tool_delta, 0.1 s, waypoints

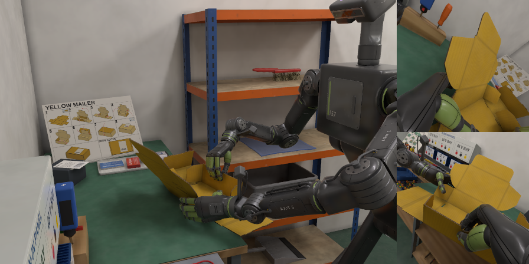R 72 499 1189, 0 93 -37, -73 -25 -63, 0, tips 16 44 122, 21 56 125, 4 55 124, -12 53 121, -27 54 109. L -4 490 1012, -23 23 95, 96 -10 26, 96, tips 15 14 122, 21 -107 123, 4 -108 125, -13 -109 121, -28 -106 101. Base. Camera 556, -1 27 96, 100 3 0

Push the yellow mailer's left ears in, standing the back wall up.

R503510503503499506500t503532481i499477489m501492496r500495498l499500500 L499483488501500500500i500499500m500500500r500500500l500500500 B500500500
